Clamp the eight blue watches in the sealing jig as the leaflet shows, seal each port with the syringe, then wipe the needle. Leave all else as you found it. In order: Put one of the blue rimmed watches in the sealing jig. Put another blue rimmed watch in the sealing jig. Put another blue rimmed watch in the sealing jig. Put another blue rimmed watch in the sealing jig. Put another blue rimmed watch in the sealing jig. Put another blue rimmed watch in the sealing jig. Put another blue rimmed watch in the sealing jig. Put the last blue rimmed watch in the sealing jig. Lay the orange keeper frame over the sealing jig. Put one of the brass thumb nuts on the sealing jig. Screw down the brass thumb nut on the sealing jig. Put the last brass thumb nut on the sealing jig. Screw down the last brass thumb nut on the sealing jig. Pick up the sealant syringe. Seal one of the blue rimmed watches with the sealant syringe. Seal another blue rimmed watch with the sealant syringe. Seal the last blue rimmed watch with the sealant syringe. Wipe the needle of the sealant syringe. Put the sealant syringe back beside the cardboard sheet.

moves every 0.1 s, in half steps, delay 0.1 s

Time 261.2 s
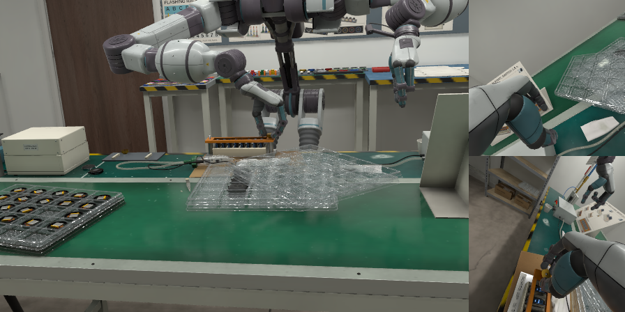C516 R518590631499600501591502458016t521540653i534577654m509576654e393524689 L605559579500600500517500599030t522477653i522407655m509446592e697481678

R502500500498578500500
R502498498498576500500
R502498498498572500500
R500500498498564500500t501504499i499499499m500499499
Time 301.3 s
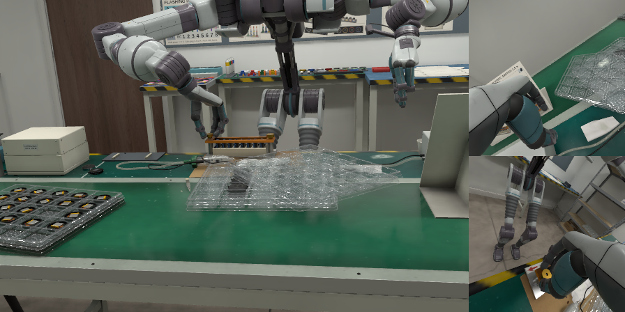C516 R468590640500600501590500544018t521538653i534577655m509577654e379513708 L605560579500600500517500599030t522477653i522407655m509446592e697481678

R500498502498576498500t501505499i499498499m500498500
R500500502498578498500e473486575
R500500502498578498500
R500498500498576498500t502505499
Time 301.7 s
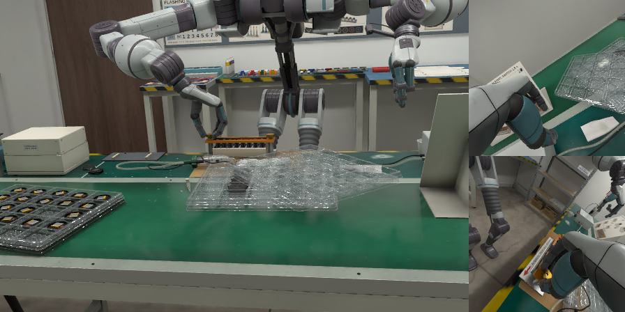C516 R468590640499600501600501491017t520538653i533577654m509577654e373510722 L605559579500600500517500599030t522477653i522407655m509446592e697481678

R500500500498574498500
R502500502498570498500e492514549
R502498502498568498500e500542549
R500500502498568500500e503554544
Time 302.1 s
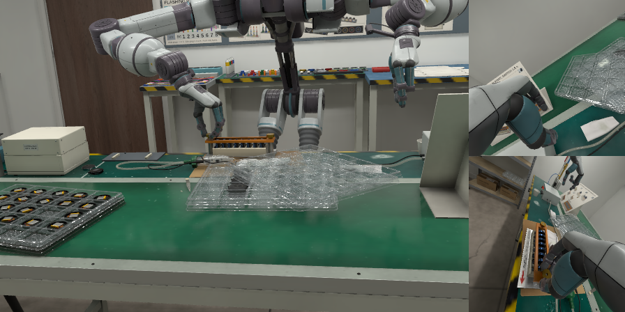C516 R468590640500600501582501442017t521538653i533577654m509576654e370510733 L605559579500600500517500599030t522477653i522407655m509446592e697481678

R500498500498570500500
R502498498498568500500
R500498498498556500500t500502500i500498500m500499500
R500498498496536501500t499500500i500499500m500499500
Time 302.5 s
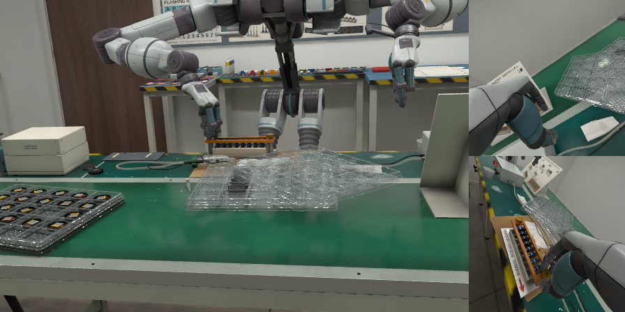C516 R469590640500600501545501411017t521539653i533577654m509577654e371519739 L605559579500600500517500599030t522477653i522407655m509446592e697481678

R500498498498512500500t500499500i500501500m500501500
R500500500498490500500
R498500500500466502500t501500500i500502500m500502500
R498502500500446502500t501500500i500502500m500502500
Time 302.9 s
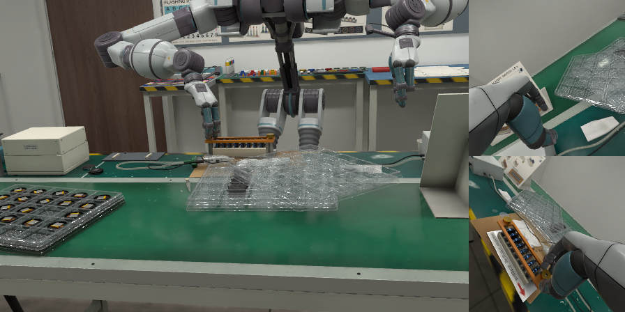C516 R469589640501600500534500406020t521536653i533578654m509577654e372522739 L605559579500600500517500599030t522477653i522407655m509446592e697481678

R498500498500434500500t500496500i500505500m500505500e491458488
R500500498500430498500t500496500m500505500
R500498498500430498500m500504500
R500500498502430500500
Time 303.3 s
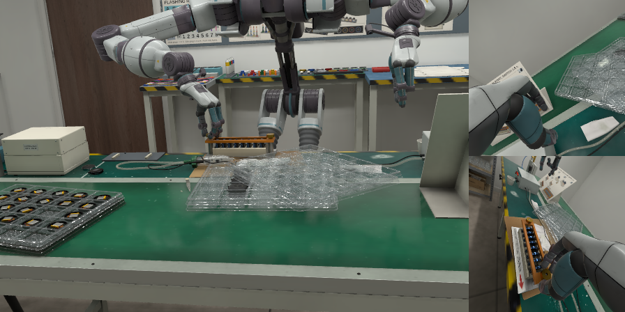C516 R468589640500600500570500429027t521534653i534582654m509582654e370515737 L605559579500600500517500599030t522477653i522407655m509446592e697481678

R500500498502428500500i500501500
R500500498502424500500
R500500498502420500500
R502500498502408500500e528512417
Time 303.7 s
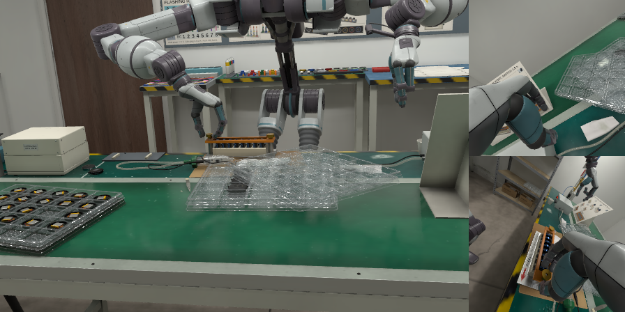C516 R468590640500600499596500473030t521533653i534584655m509583655e372514729 L605559579500600500517500599030t522477653i522407655m509446592e697481678

R502500498502400500500t500503500i500498500m500497500
R502500498502402502500t500505500i500495500m500495500
R502500500502416502500t500505500m500495500e537504415
R502498500502448502500t500505500i500495500m500495500
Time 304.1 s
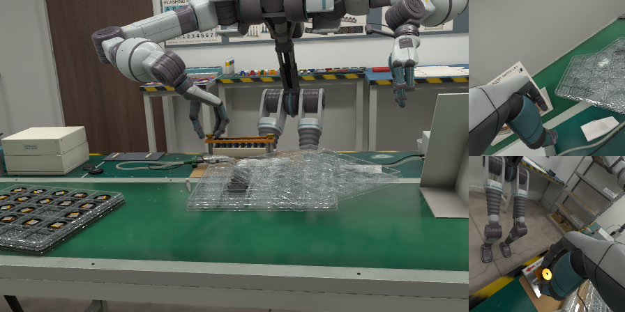C516 R468590640501600499592500538026t521535653i534582655m509581655e378517712 L605560579500600500517500599030t522477653i522407655m509446592e697481678

R500498500502478502500t500501500i500498500m500499500
Rt500503499m500498499
Rt501503499i500499499
R500500500i500498499
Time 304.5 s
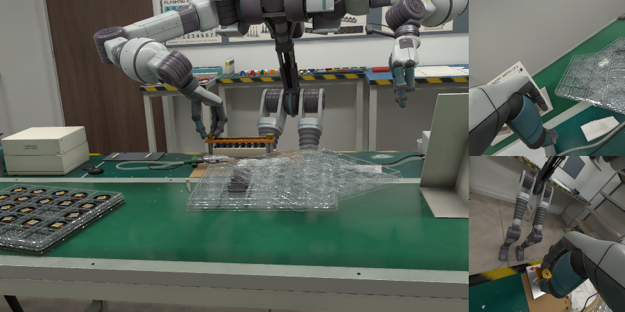C516 R468589639501600500581499559019t521538653i534578655m509577654e381517705 L605560579500600500517500599030t522477653i522407655m509446592e697481678

Rm500498500
R500500500500508502500t501503499
R500500502500530502500
R500500502500554500500
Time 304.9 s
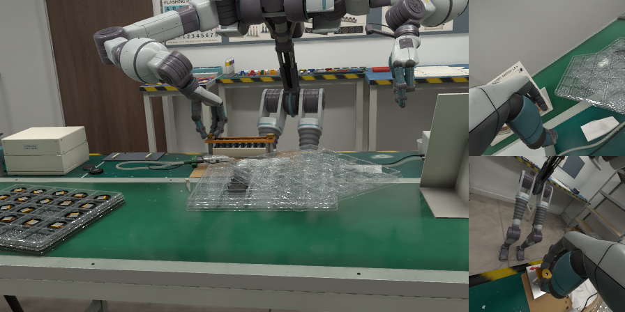C516 R468590639500600500582500557017t521539653i534577654m509577655e381517705 L605560579500600500517500599030t522477653i522407655m509446592e697481678

R498500502500570498500t500504499e469492568
R498498502500576498500t501505499
R500498500498578498500i499498500m500498499
R500498502498578498500
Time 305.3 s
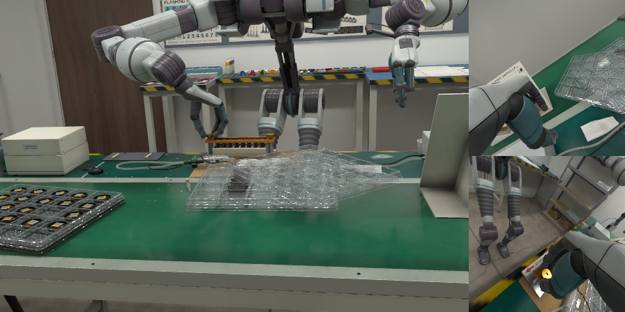C516 R468590640499600501599500516017t521539653i534577654m509577655e376516717 L605559579500600500517500599030t522477653i522407655m509446592e697481678

R500498502498578498500e477484568
R500500500498576498500
R500500500498574498500
R502498502498572498500e495524554
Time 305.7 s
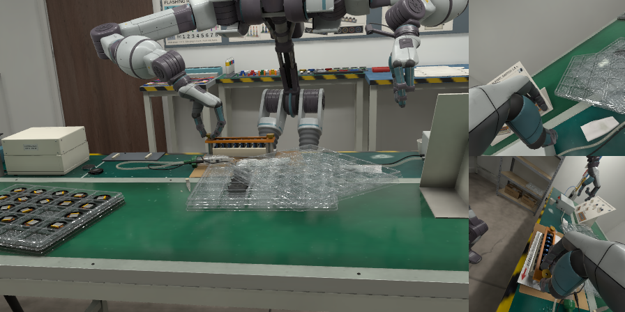C516 R468590640499600501592501462017t521539653i533577654m509576654e371513730 L605559579500600500517500599030t522477653i522407655m509446592e697481678

R500498502498572498500e503550554
R500500500498572500500
R500498500498570500500
R502498498496566501500t501504499
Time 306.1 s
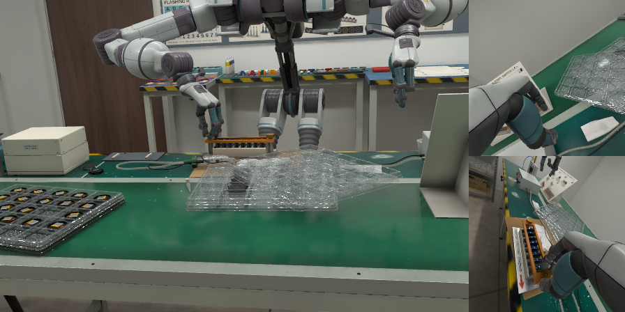C516 R468590640500600501561501421017t521539653i533577654m509576654e371520739 L605559579500600500517500599030t522477653i522408655m509446592e697481678

R500498498496548501500t500502500i500499500m500499500
R500498498498528500500t500500499i500501500m500501500
R500498500498502500500t500500499
R500500500498480502500t500499500i500501500m500502500
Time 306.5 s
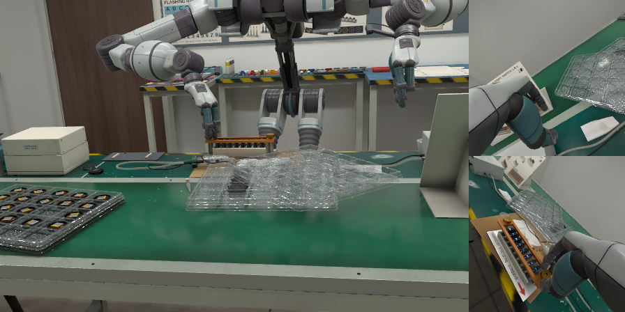C516 R468589640501600500531500405018t521538653i533577655m509576654e373526741 L605559579500600500517500599030t522477653i522407655m509446592e697481678

R500502500500456502500i500502500
R500502500500440500500t500498500i500503500m500503500
R498500498500432500500t500496500i500505500m500506500
R498498498500430500500t500496500
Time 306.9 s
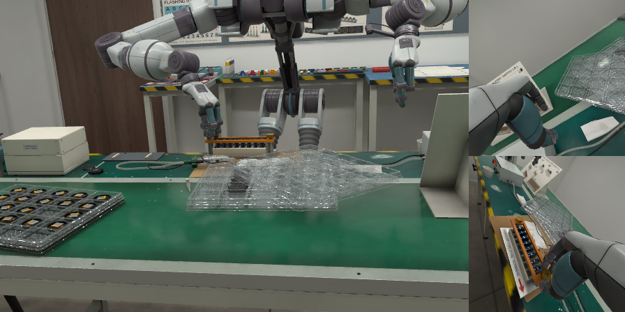C516 R469590640500600500555500416022t521537653i533579654m509579654e372522740 L605559579500600500517500599030t522477653i522407655m509446592e697481678

R500498498502428498500
R500500498502426498500t501499500
R500500498502424500500
R502500500502420500500e517506435
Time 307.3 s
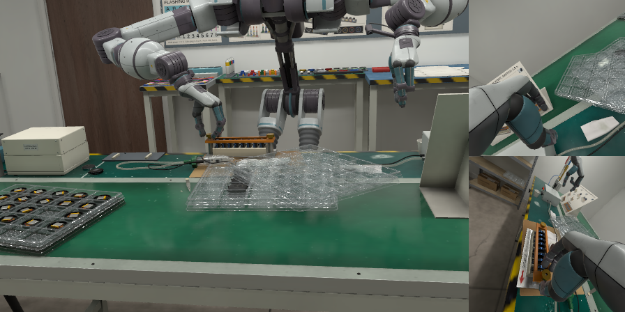C516 R468589640500600499589500454030t521533653i533583655m509584654e372518734 L605559579500600500517500599030t522477653i522408655m509446592e697481678

R502500498502412500500
R500500498502402502500i500499500m500499500
R502500498502400502500t500503501i500496500m500495500e538510398
R502500498502406502500i500495500
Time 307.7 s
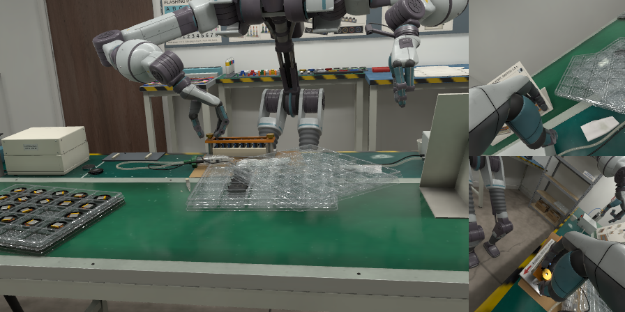C516 R468590640500600499599500514030t521533653i533583655m509584654e376521720 L605559579500600500517500599030t522477653i522407655m509446592e697481678

R502500500504434501500t500504500i500495500m500495500
R500500502504468501500t500505500i500495500m500495500
R498500502502490502500t500502500i500499500m500499500
Rt500504499i500499499m500499499
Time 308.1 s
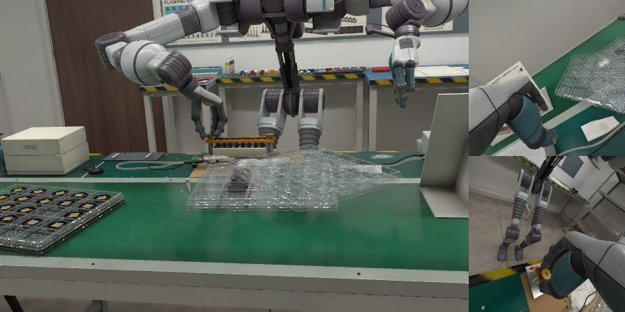C516 R468589639501600500581499558020t522537653i534578655m509578655e382522707 L606560579500600500517500599030t522477653i522407655m509446592e697481678

Rt500505498i500499499
R500500500500500502500t500506498i500497499m499496498
hold
R500500500500502500500t500503500m500497500
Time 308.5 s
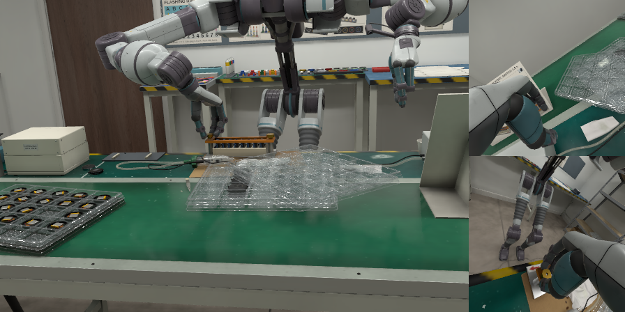C516 R468590639500600500581500559018t521539653i534577654m509578654e382522706 L605560579500600500517500599030t522477653i522407655m509446592e697481678

R500500500500522500500m500497500
R500500500500546500500e478494543
R498500502500564500500
R498500502500574498500t501505499
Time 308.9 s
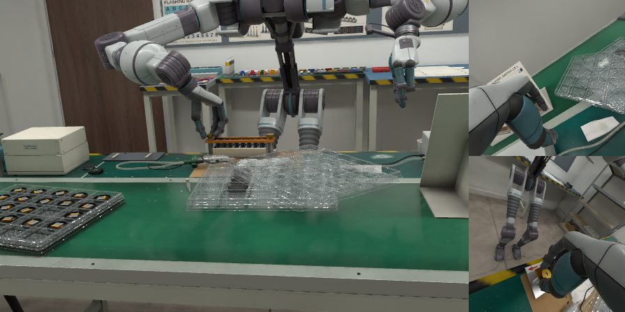C516 R468590639500600500589500546017t521539653i534576654m509577655e380521710 L605560579500600500517500599030t522477653i522407655m509446592e697481678

R500500502500576498500m500498499e469490576
R500498502498578498500t502506499i499497500m500497499
R500498502498578498500
R500500502498578498500
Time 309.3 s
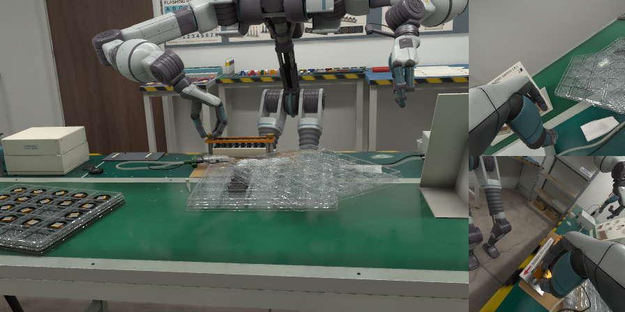C516 R468590640499600501600501494016t521539653i534576654m509576654e374519724 L605559579500600500517500599030t522477653i522408655m509446592e697481678

R500500502498576498500
R500500502498574498500e494520560
R500500502498572498500e504544556
R500500502498574500500
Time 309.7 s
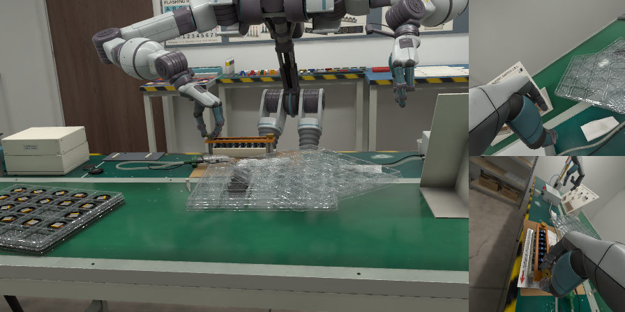C516 R468590640500600501582501443016t521539653i534576655m509576655e371520736 L605559579500600500517500599030t522477653i522407655m509446592e697481678

R502500500498572500500
R502500500498568500500t502505499
R500500500498554500500t501502499i500499499m500499499
R500498498496534501500t500501500i500501500m500501500
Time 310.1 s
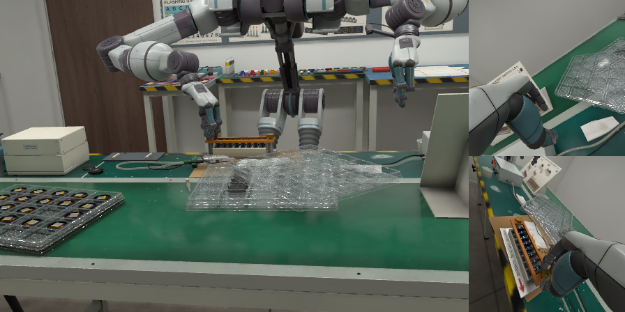C516 R468590640501600501544501410016t521539653i534576655m509576655e373528742 L605559579500600500517500599030t522477653i522407655m509446592e697481678

R502498498498510500500t500499500
R500500498498488502500i500501500m500501500
R500502500500464502500i500501500m500502500
R500500500500442500500t500499500i500502500m500502500
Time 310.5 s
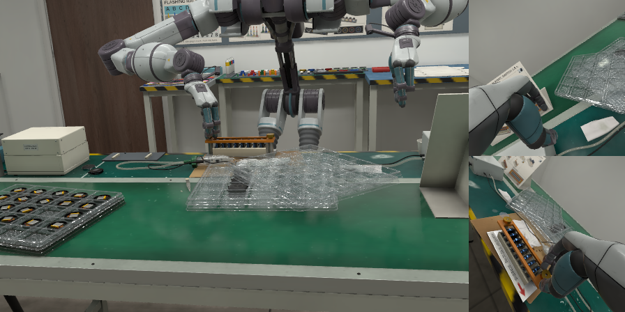C516 R469589640500600500534500406019t521537654i534577655m509577654e374530742 L605559579500600500517500599030t522477653i522408655m509446592e697481678

R500500500500428500500t500495499i500506500m500505500
R498500498500426500500t500493499i500506500m500506500
R498500498502426498500t500495500
R500500498502426498500t500498500m500502500
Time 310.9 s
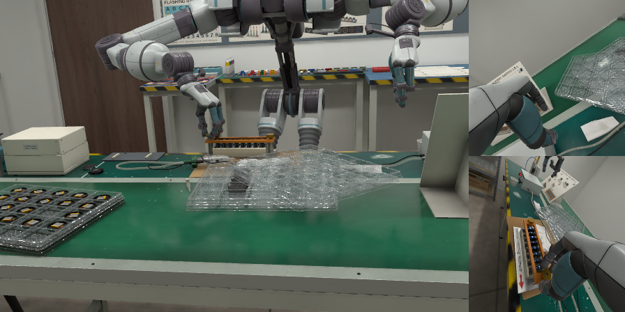C516 R468590640499600499572500431028t521533653i534582655m509582654e372524740 L605559579500600500517500599030t522477653i522407655m509446592e697481678

R500500498502422500500t500501500
R500500498502416500500e517506433
R502500498502408500500
R502500498502400500500i500499500m500499500
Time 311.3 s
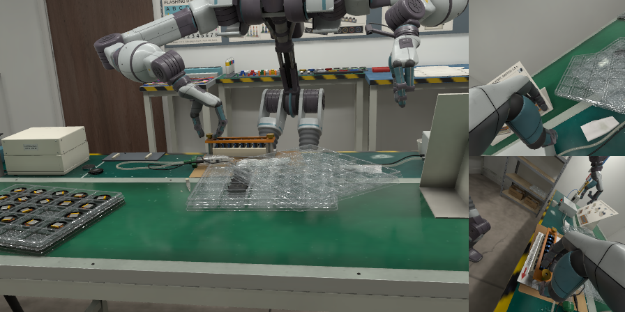C516 R468590640500600499598500480031t521532653i534584655m509584654e374524730 L605559579500600500517500599030t522477653i522408655m509446592e697481678

R502500500502400502500t500504500i500495500m500495500e538510398
R502498498502408502500
R502498498502436502500t500504500i500495500m500495500
R500500500502468502500t500503500i500495500m500495500
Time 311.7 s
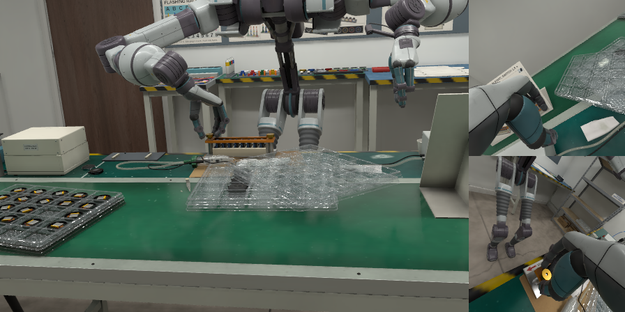C516 R468590639501600499589500546025t521535653i534580655m509580655e381526712 L605560579500600500517500599030t522477653i522407655m509446592e697481678

R498500502503488504500t500503500
Rt500503500i500499500m500499500
Rt501500500i500498499m500499499
Rt501504499i499497499m500497499
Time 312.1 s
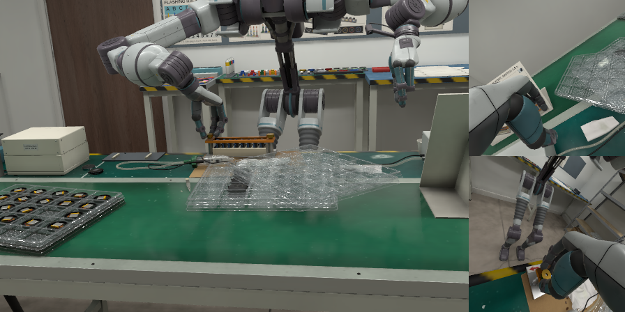C516 R469589640500600500580500559019t521537653i534577655m509577655e383526707 L605559579500600500517500599030t522477653i522408655m509446592e697481678

R500500500500502500500t501505499i499496499
R500500500500522500500
R498500500500546500500t500503499e478494543
R498500500500564498500
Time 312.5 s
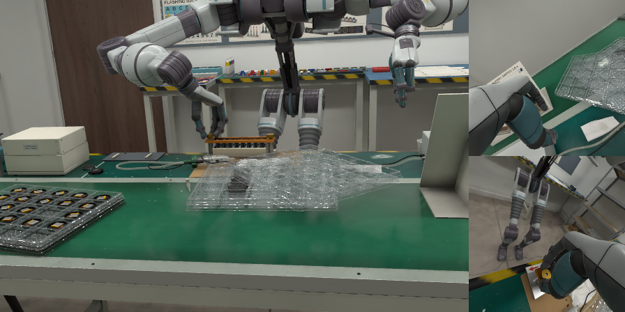C516 R469590640500600501586500551018t521538653i534576655m509576655e382526708 L605560579500600500517500599030t522477653i522407655m509446592e697481678

R500500500500574498500t501504499
R500500500500578498500t501505499
R500500500498578498500e471484576
R500500500498578498500
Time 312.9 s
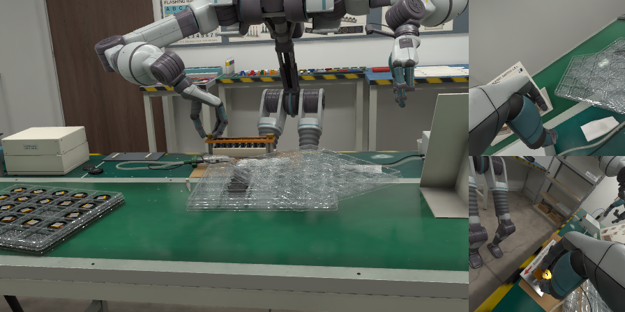C516 R468590640500600501600500501018t521538653i534575655m509576655e377525722 L605559579500600500517500599030t522477653i522407655m509446592e697481678

R500500500498578498500
R500500500498576498500
R500500500498574498500
R500500500498574498500e500522549
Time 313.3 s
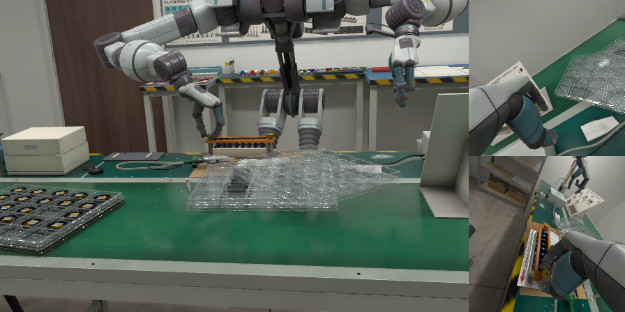C516 R468590640500600501586501449017t521538653i534575655m509576655e373523734 L605559579500600500517500599030t522477653i522408655m509446592e697481678

R500500500498574500500
R500500500498572500500
R500498498498568500500
R500498498496554501500t501502500i500499500m500499500
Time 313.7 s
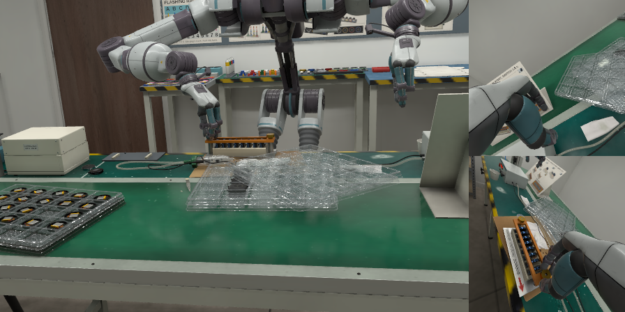C516 R468590640501600501549501413017t521538653i534576655m509576655e373527742 L605559579500600500517500599030t522477653i522407655m509446592e697481678

R500500500496532501500t500501500i500501500m500501500
R500500500498508500500t500500499
R500500500500486502500t500499500i500501500m500502500
R500500500500464502500t500499500i500501500m500502500
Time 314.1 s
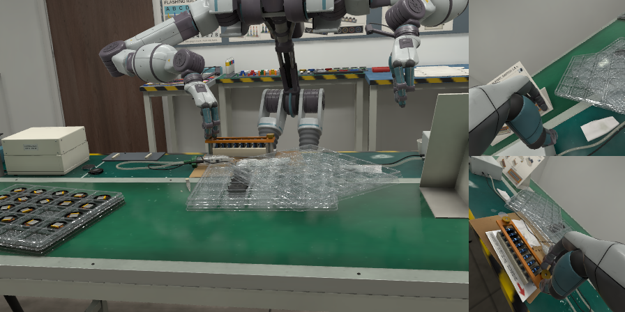C516 R468590640501600500532499405019t520537653i534577655m509576655e375532743 L605559579500600500517500599030t522477653i522407655m509446592e697481678

R500500500500442500500t500498500i500502500m500502500
R500500500500430500500t500495500i500506500m500506500
R500500498500426500500i500506500m500506500
R500500498502426498500t501498500
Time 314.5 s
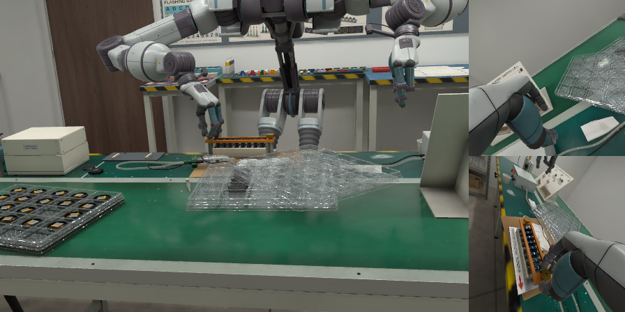C516 R468590640499600499567500426027t520533653i534581655m509581655e373526742 L605559579500600500517500599030t522477653i522407655m509446592e697481678

R500500498502424498500
R500500500502420500500
R500500500502416500500
R502500498502410500500e524510417
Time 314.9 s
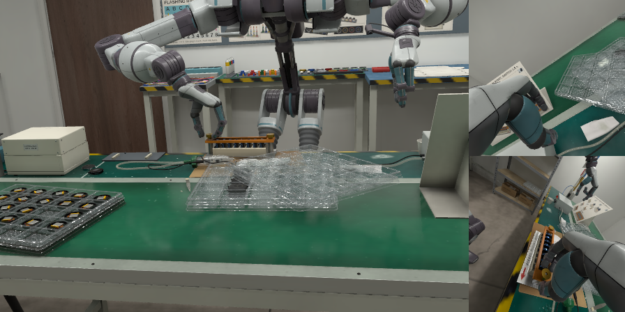C516 R468590640500600499596500473031t521532653i534584655m509584655e374525734 L605559579500600500517500599030t522477653i522407655m509446592e697481678

R502500498502402500500t500501500i500498500m500499500
R502500498502400502500t500505500i500494500m500495500
R502500498502406502500e541506402
R502500500504434501500t500504500i500494500m500495500
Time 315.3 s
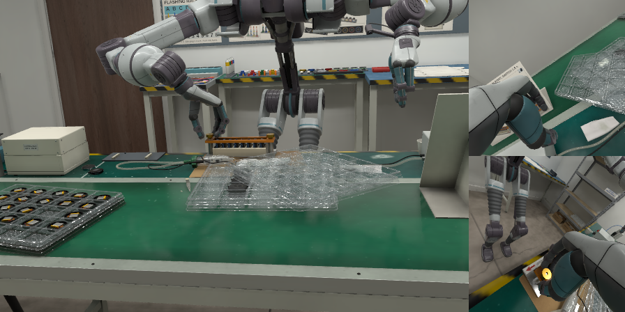C516 R468590639501600499592500540025t521535653i534580655m509581655e379527717 L605559579500600500517500599030t522477653i522407655m509446592e697481678

R502498500504468501500t500503501i500498500m500495500
R500500502502490502500t500503501m500500499
R498500500500496502500t500501500i499497499m500499499
R498500500t500503499i499495499m500498499
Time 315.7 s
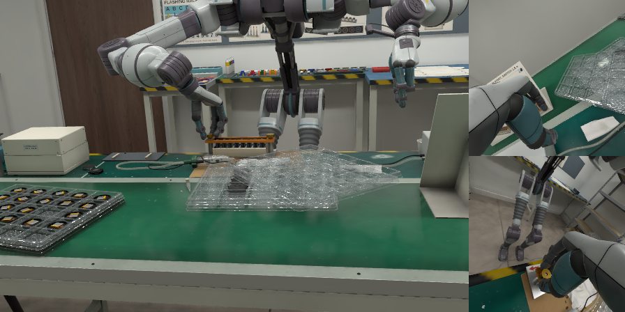C516 R468590639501600500581499559019t521538654i534578655m509578654e383528708 L605559579500600500517500599030t522477653i522408655m509446592e697481678

R500500500t501505498i499495499m500496499
R500500500500502500500t501504498
R500500500500522500500
R498500500500548500500
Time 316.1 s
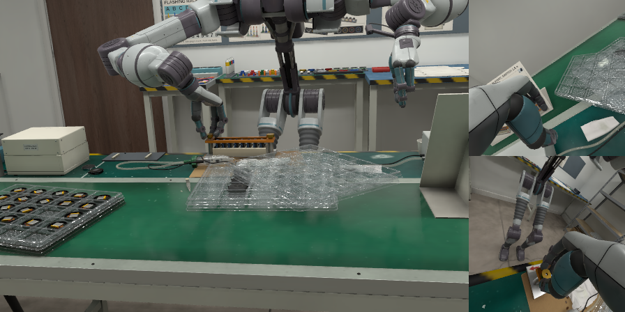C516 R468590639500600500581500558018t522538653i534577655m509577654e383528708 L605560579500600500517500599030t522477653i522408655m509446592e697481678

R498500500500566500500e472492561
R498498500500574500500
R498498500500576498500
R500500500498578498500
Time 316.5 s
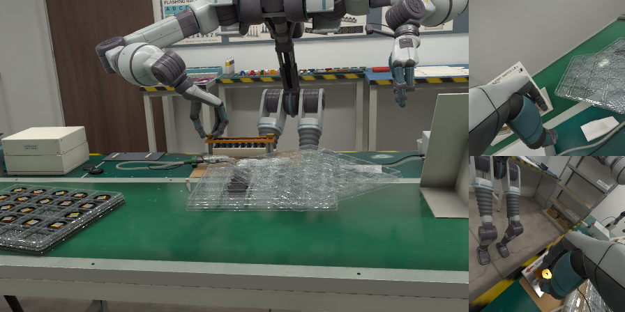C516 R468590640499600501599501515018t521538653i534576655m509577654e378526718 L605559579500600500517500599030t522477653i522408655m509446592e697481678

R500500500498578498500
R500498500498578498500e477482568
R498498500498578498500
R500498500498578498500
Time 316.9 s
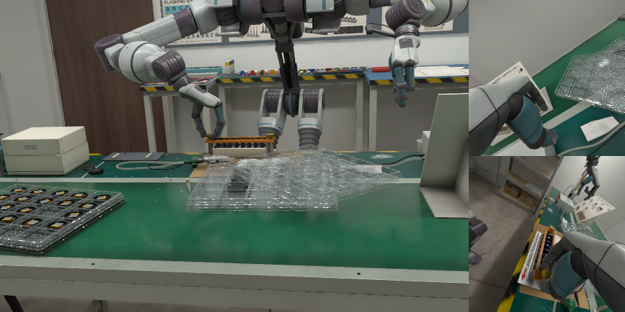C516 R468590640499600501592501460018t522538652i534576655m509577654e374524732 L605559579500600500517501599030t522477653i522407655m509446592e697481678

R500500502498576498500e501526553
R500500502498574498500
R500498500498572500500
R500498500496568501500t500504500
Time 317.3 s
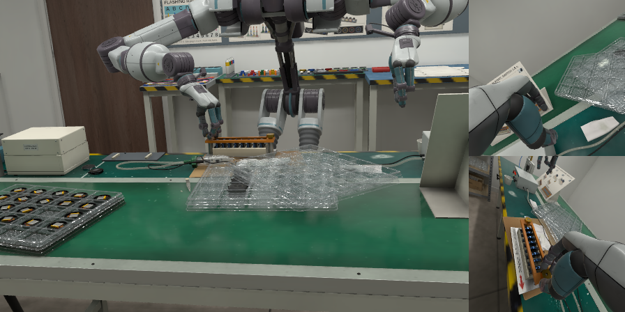C516 R468590640501600501558501419017t521538652i534576655m509577654e373528742 L605559579500600500517500599030t522477653i522408655m509446592e697481678

R500498500496552501500t500502500i500499500m500499500
R500498498498532500500t500500499i500501500m500501500
R500500498498506502500t500499500
R500500498498484502500i500501500m500502500
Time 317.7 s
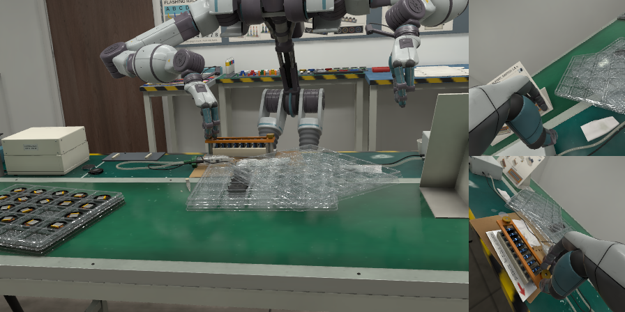C516 R468590640501600500530500405019t521537653i534577655m509577654e375533744 L605559579500600500517500599030t522477653i522407655m509446592e697481678

R500500500500462500500t500499500i500501500m500502500
R500500500500440500500t500498500i500502500m500503500
R500500500500428500500t500496500i500504500m500504500
R500500498502424500500
